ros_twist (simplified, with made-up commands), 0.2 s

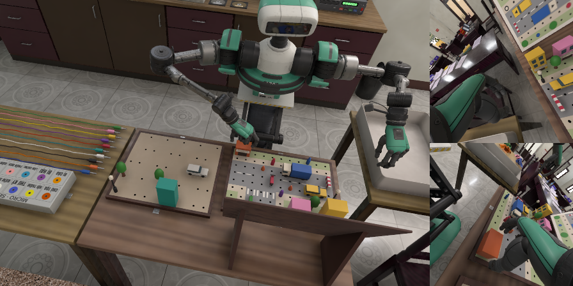R 358 -81 897, 1 1 -100, 6 100 1, 76, tips 15 1 124, 23 93 126, 6 92 125, -10 41 62, -22 40 56. L 458 418 1024, 0 0 -100, -99 -17 0, 25, tips 15 -27 124, 24 -67 125, 7 -67 125, -10 -40 66, -22 -39 60. Base. Camera 1218 -101 1790, -68 -8 -73, -17 98 5

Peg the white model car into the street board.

right_twist: {linear: {x: 0.065, y: -0.071, z: 0.084}, angular: {x: 0.00, y: 0.00, z: -0.65}}
right_gripper: {position: 0.073}
right_thumb: {thumb_x: 0.000, thumb_y: 0.022, thumb_z: 0.000}
right_index: {index_x: 0.000, index_y: -0.009, index_z: 0.000}
right_middle: {middle_x: 0.000, middle_y: -0.007, middle_z: 0.000}
right_ring: {ring_x: 0.000, ring_y: 0.000, ring_z: 0.015}
right_little: {little_x: 0.007, little_y: -0.008, little_z: 0.016}
left_twist: {linear: {x: 0.000, y: 0.000, z: 0.000}, angular: {x: 0.00, y: 0.00, z: 0.00}}
left_gripper: {position: 0.026}
left_thumb: {thumb_x: 0.000, thumb_y: 0.000, thumb_z: 0.000}
left_index: {index_x: 0.000, index_y: 0.000, index_z: 0.000}
left_middle: {middle_x: 0.000, middle_y: 0.000, middle_z: 0.000}
left_ring: {ring_x: 0.000, ring_y: 0.000, ring_z: 0.000}
left_little: {little_x: 0.000, little_y: 0.000, little_z: 0.000}
cmd_vel: {linear: {x: 0.000, y: 0.000}, angular: {z: 0.00}}
